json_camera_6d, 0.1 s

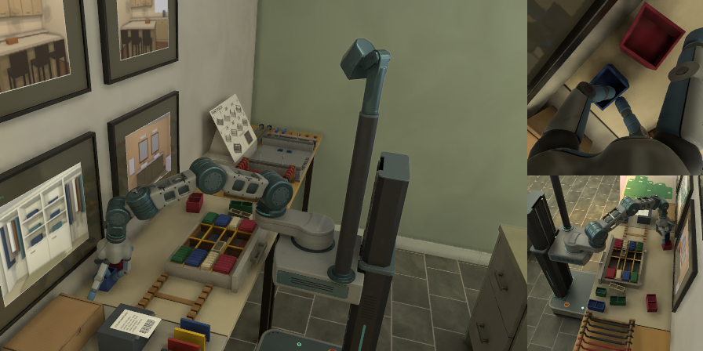R -495 323 1438, -25 83 50, 94 33 -7, 7, tips 0 -13 157, 124 0 138, 0 13 158, -124 0 139. Base. Camera 1749, 7 -91 -41
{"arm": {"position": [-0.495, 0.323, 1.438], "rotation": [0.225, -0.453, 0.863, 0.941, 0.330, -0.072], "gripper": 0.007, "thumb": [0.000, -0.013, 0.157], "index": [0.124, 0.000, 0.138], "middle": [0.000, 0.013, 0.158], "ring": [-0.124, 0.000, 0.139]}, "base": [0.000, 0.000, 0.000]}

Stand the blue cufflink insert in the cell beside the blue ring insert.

{"arm": {"position": [-0.495, 0.323, 1.438], "rotation": [0.225, -0.453, 0.863, 0.941, 0.330, -0.072], "gripper": 0.000, "thumb": [0.000, -0.009, 0.157], "index": [0.124, 0.000, 0.138], "middle": [0.000, 0.008, 0.158], "ring": [-0.124, 0.000, 0.138]}, "base": [0.000, 0.000, 0.000]}
